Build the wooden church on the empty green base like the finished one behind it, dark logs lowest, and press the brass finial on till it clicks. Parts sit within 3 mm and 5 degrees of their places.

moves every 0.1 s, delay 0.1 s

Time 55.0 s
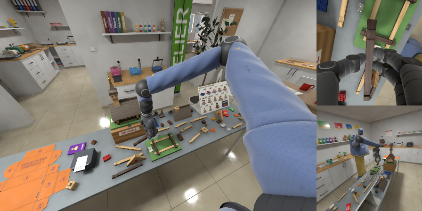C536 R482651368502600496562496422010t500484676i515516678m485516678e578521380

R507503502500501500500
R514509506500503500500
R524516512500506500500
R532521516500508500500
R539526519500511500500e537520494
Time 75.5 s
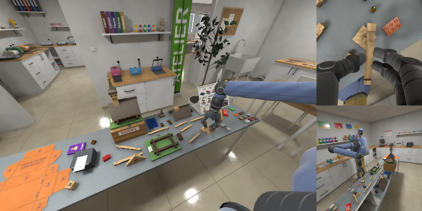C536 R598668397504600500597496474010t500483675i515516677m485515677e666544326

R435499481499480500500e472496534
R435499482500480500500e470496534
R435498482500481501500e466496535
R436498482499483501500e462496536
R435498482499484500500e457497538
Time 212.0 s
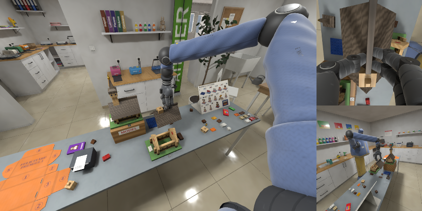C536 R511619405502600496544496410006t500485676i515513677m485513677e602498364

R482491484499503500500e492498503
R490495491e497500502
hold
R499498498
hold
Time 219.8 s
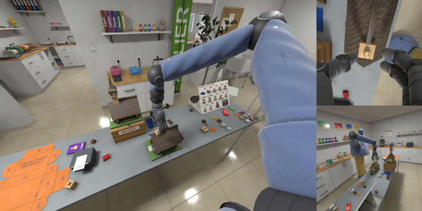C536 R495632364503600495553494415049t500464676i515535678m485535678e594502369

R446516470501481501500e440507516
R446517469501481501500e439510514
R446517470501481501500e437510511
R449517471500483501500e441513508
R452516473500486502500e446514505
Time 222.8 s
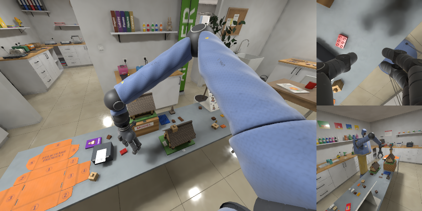C536 R455649342502600499585498448049t500464676i515535678m485535678e540511379

R477505487500497500500
R461510479500493500500
R450513473500490500500e442512492
R443515469500487500500e435512488
R441515467501485500500
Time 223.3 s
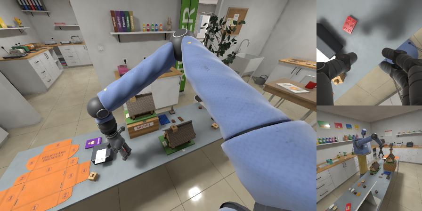C536 R440653334502600499590497456049t500464676i515535678m485535678e523515377

R441515467500485501500
R442515467500485501500
R444515469500486501500e442515476
R448515471500489501500e447514475
R463516479500493501500
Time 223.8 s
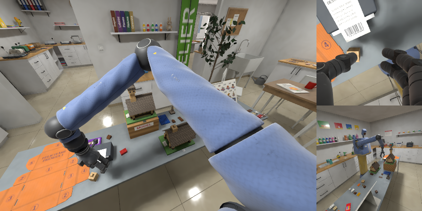C536 R410661318503600499598497482049t500464676i515535678m485535678e488522366

R479515488500496501500
R492509496
hold
hold
hold
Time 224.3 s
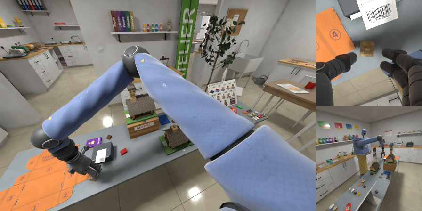C536 R399668312503600499599497489049t500464676i515535678m485535678e477527360

hold
R500499499
R499503500500499500500
R497510502
R497518503
R498526501
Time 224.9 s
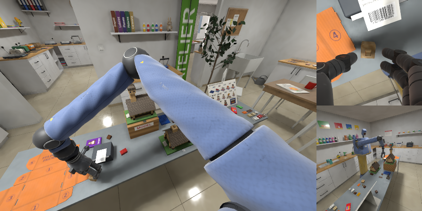C536 R399670313503600499599497489049t500464676i515535678m485535678e477528361

R499526500t500504500i500495500m500495500
R500521499e497520501
R501511499t500504500i500495500e501518503
R501504499t500504500i500495500m500496500e502513503
Rt500504500i500495500m500496500
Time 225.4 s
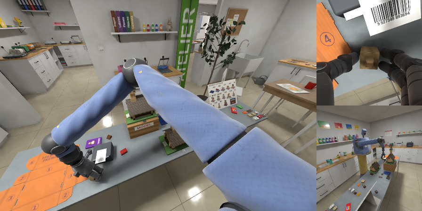C536 R399681313503600499599497489040t500468676i515530678m485530678e475538361

Rt500504500i500495500m500496500
Rt500504500i500495500m500496500
Rt500499500i500500499m500496500
Rt500509497i500492497m500493498
Rt500520493i500484495m500486496
Rt500529488i500478492m500480492
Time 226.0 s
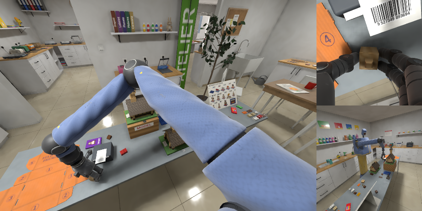C536 R398682313503600499599497489033t500471676i515526678m485526678e475539361

R500493499i500479493
R500482499i500478492m500479492
R503472500t500527489
R507465502501499500500
R514464504500498500500
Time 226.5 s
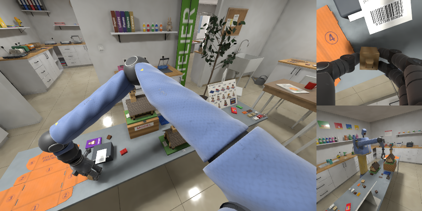C536 R398677313502600499599498489030t500473676i515525677m485525677e477535362

R524466508500497500500
R536469513500497500500
R547471517500496499500e546472517
R553473520500495499500e552472517
R556475521499494499500e557475517
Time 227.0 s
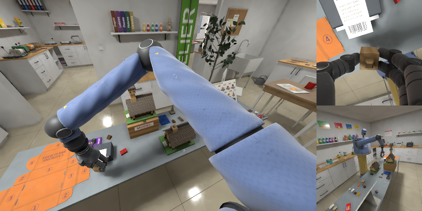C536 R414658319502600500600498495030t500473676i515525677m485525677e493520368

R557476522499493499500e561477516
R557477522500493499500e562478513
R557478522500493499500e564479510
R557478523500493499500e565479506
R557480525500493499500e567481503
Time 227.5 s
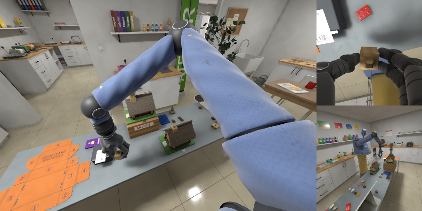C536 R443646331501600501600499507030t500473676i515525677m485525677e525507375

R556481526500493499500e568484500
R555481528499493499500e570486497
R555482529499493499500e570488493
R555483531500493499500e569490490
R555485530500493499500e568493487
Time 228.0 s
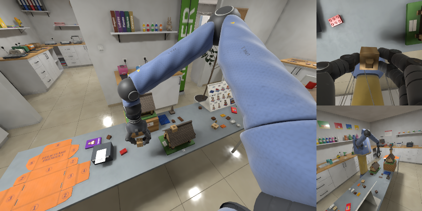C536 R473636346501600500598499520030t500473676i515525677m485525677e562498374

R554486532501493499500
R553487533501493499500
R553487534500494499500e562498479
R553488535500495499500
R551488533501495499500
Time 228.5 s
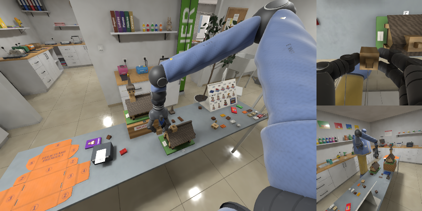C536 R502629363501600500595499532030t500473676i515525677m485525677e597495365

R547489530501496499500
R537494524500497499500e533504484
R524501516
R512505508
hold
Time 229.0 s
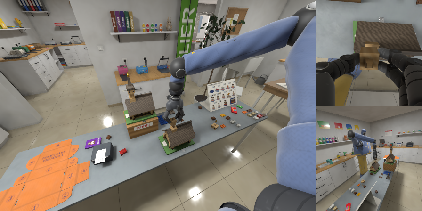C536 R522626377501600500592499538030t500473676i515525677m485525677e619497356

R500500499501500499500
hold
hold
hold
hold
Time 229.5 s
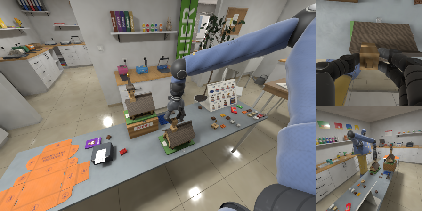C536 R525628378502600501592498538030t500473676i515525677m485525677e619498356

R498498499
hold
hold
hold
R500501497
R500504496
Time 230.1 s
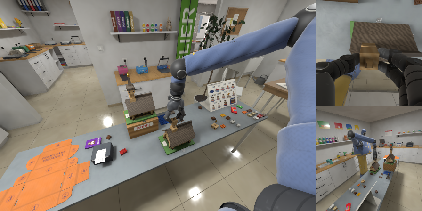C536 R525628378502600501592498538030t500473676i515525677m485525677e619498356

R501505495
R501503496
R501501497
hold
hold
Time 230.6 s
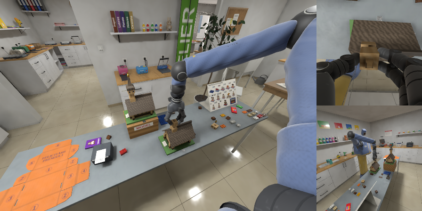C536 R525630377502600501592498538030t500473676i515525677m485525677e620499356

hold
R499500499
R499502499
R499503499
R499503498
R499503498
R499503499
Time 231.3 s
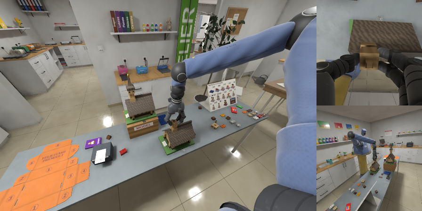C536 R525632377502600501592498538030t500473676i515525677m485525677e620500357

R499503499
R499503499
R499503499
R499503499
R499502499
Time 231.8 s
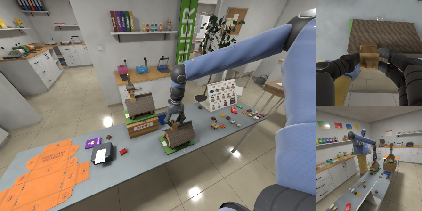C536 R525634377502600501592498538030t500473676i515525677m485525677e619502358

hold
hold
Rt500514496i500489497m500489497
Rt500499500i500499500m500499500
Rt500499500i500501500m500501500
Rt500498500i500503500m500503500
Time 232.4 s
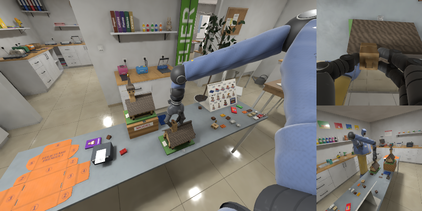C536 R525635377502600501592498538033t500471676i515526678m485526678e619502358

Rt500497500i500504500m500504500
Rt500495500i500507500m500507500
Rt500494500
Rt500497500
hold
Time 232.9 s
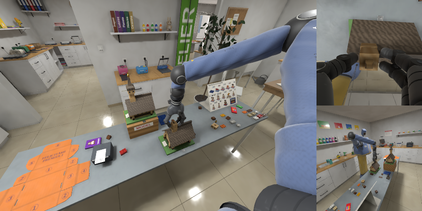C536 R525635377502600501592498538046t500465676i515533678m485533678e619502358

hold
R500493499
R500482499501501499500
R503473500501502499500t500493500i500507500m500507500e506487490
R508470502500504500500e513486485
R519473506500507500500
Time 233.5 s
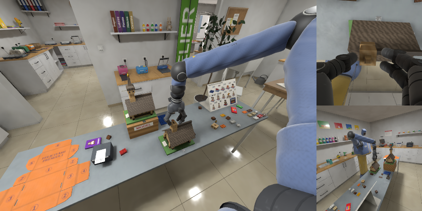C536 R525630377502600502593497537047t500464676i515534678m485534678e620499355

R532479513500510500500
R543488518500513500500
R550497521500516500500e539514476
R552504521500518500500e537517477
R552511520500519500500e534521480
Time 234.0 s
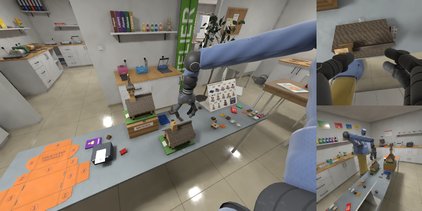C536 R544620385502600501598498517060t500458676i515540678m485541678e636500344

R553517520500521499500e532524482
R553523520500523499500e529527484
R553527519501524499500e527529484
R553529519501525499500e525528485
R553531519501525499500e521527487
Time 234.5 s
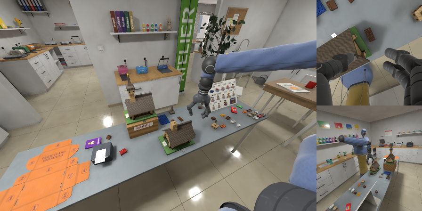C536 R569629395501600499598499483060t500458676i515540678m485541678e653512334

R551531519501525499500e518526489
R551532518501524499500e515524490
R551533518501523499500e513521491
R551533518501522499500
R550533518501521499500
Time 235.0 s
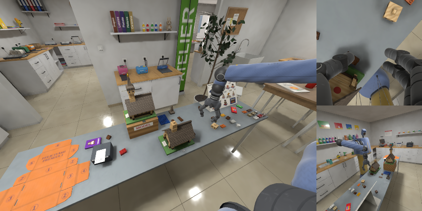C536 R600648407501600498578498438060t500458676i515540678m485541678e662524328

R548532519501518499500
R546530517501515499500e501515503
R536526513501511499500e500516504
R522522508501507499500e501518503
R509515504501504500500e501516502
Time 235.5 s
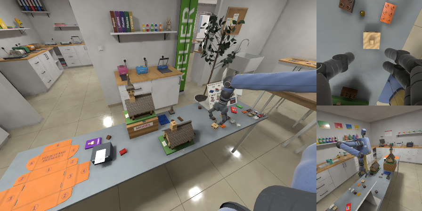C536 R624666415501600497556497417060t500458676i515540678m485541678e664533327

R502505501e500510502
Re500505501
R499498499
hold
R501502499501498499500
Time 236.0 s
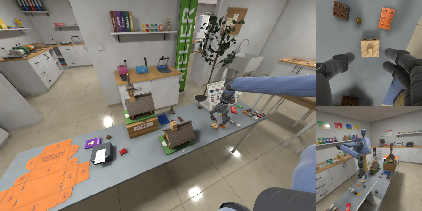C536 R627670417501600498553498415060t500458676i515540678m485541678e665538327

R504508498501495500500e502511499
R504516498500494500500e501520502
R503525498500495500500e499526505
R500527499500497500500t500504500i500495500m500495500e499523504
R499522498
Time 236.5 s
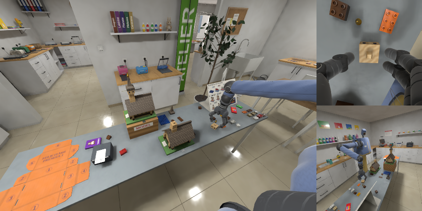C536 R629675417501600498558498419060t500458676i515540678m485541678e665544327

R499511499t500504500
Rt500504500i500495500m500495500
Rt500504500i500495500m500495500
Rt500504500
Rt500504500i500496500m500496500
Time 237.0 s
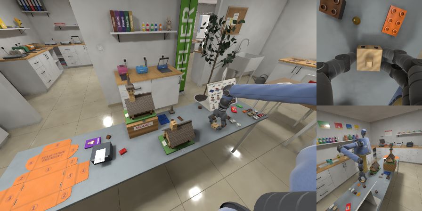C536 R629682416501600498560498420049t500463676i515534678m485535678e665547328

hold
Rt500515496i500489497m500489497
Rt500525491i500481494m500481494
Rt500528490i500478493m500478493
R499493499t500529490i500477493m500477493
R499483499t500528490
R497470498
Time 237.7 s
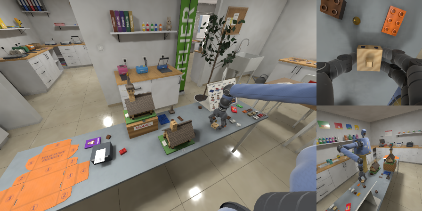C536 R629681416501600498560498420042t500467676i515531678m485531678e665547328

R494459495
R486454491500501500500
R477454486500502500500e503488494
R468456480499502499500
R461458476499503500500
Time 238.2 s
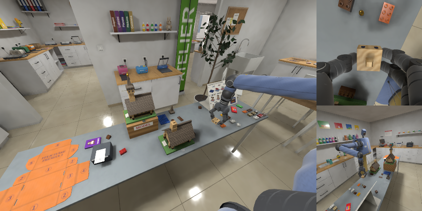C536 R622661412501600499558499419042t500467676i515531678m485531678e668542322

R457460473499503500500
R456461472499503500500
R455462473499504500500e495486504
R453463473499504500500e493483507
R452464474499504500500e490480510
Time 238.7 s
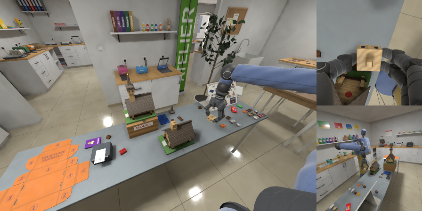C536 R602642401502600499554499416042t500467676i515531678m485531678e669536321

R450466475499504501500e486475513
R448469477499504501500e483475516
R446471478498504501500e480477520
R445475480499504500500e475477524
R443478482499504500500e473478526
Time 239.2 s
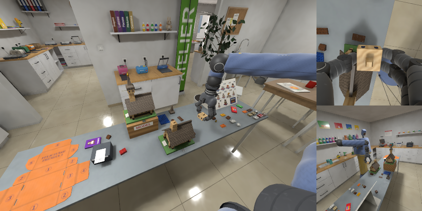C536 R574624388501600499547499412042t500467676i515531678m485531678e661524328

R441480484499504501500e467470526
R441483486499503501500e460455523
R441485487499503501500e457455522
R441486487499503501500e457468523
R444490488500503501500e461483524
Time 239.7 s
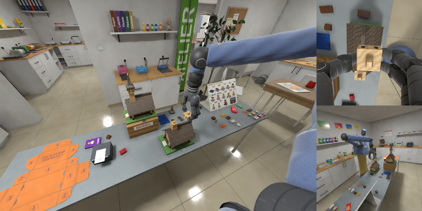C536 R544616380502600499541498409042t500467676i515531678m485531678e642504342

R452497490e466491522
R464505492499501501500
R478512495499501501500
R489513497
R496506498
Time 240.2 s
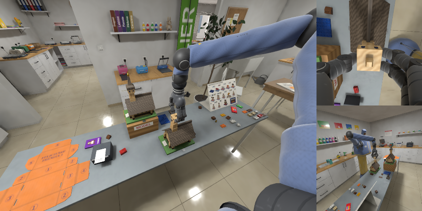C536 R526617377502600498539498408042t500467676i515531678m485531678e625498353

R498500498
hold
hold
R499500499
R499503499
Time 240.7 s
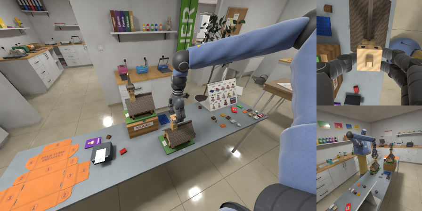C536 R525618377501600498539498408042t500467676i515531678m485531678e624499354

R499504498
R499504498500500501500
R499504498
R499504499
R499503499
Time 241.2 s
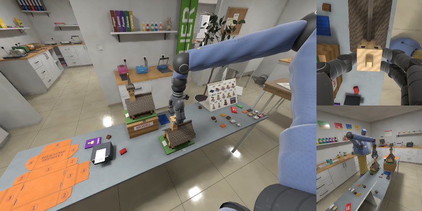C536 R525621376500600498539498408042t500467676i515531678m485531678e624501354

R499503499
R499503499
R499503499
R499504498
R499503498
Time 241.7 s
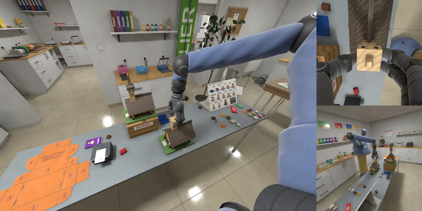C536 R525624377500600498539498408042t500467676i515531678m485531678e624502355

R499503499
R499503499e501501500
R499502499
hold
hold
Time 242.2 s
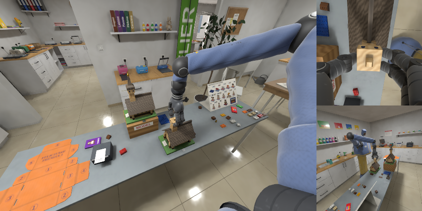C536 R525625377500600498539498408042t500467676i515531678m485531678e623502355

R499499499
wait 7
Rt500522493i500481495m500482495
Rt500509498i500493499m500493499
Rt500499500i500501500m500501500
Rt500498500i500502500m500502500
R499499499t500497500i500503500m500503500
Rt500497500i500504500m500504500
Rt500494500i500507500m500506500
Ri500505500
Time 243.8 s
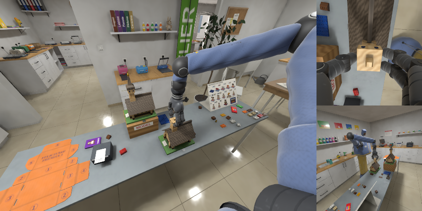C536 R525625377500600498539498408049t500463676i515535678m485535678e623503355

hold
Rm500502500
R499497499i500501500
R499489498
R500480499t500496500i500504500m500504500
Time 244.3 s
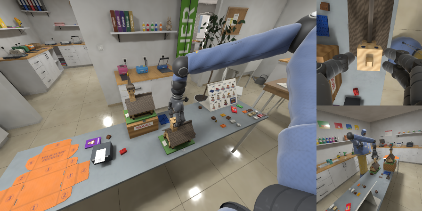C536 R525625377500600498539498408059t500458676i515540678m485540678e623502355

R500473503i500504500
R500471509
R501475517e499489495
R502482526e496492498
R502491536e493498503
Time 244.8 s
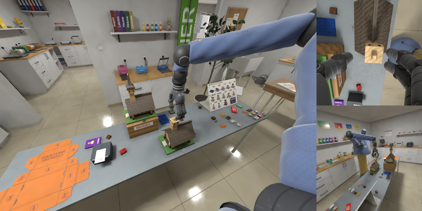C536 R525613382500600498539498408066t500455676i515543678m485543678e624497352

R503499544e490504508
R504506551e487507512
R505511556e484510515
R505516559e481513517
R505519560e478514519
